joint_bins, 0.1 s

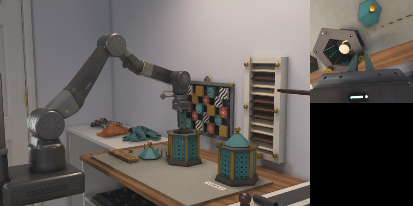R joints -3 51 56 0 72 -161, 699 -28 992, 0 0 -100, 27 96 0, 19. Torso joints 484. Base. Camera -364 -1486 1325, 53 84 -12, 85 -53 -1

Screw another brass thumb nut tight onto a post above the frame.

128 128 128 128 128 132 0 128 128 128 128
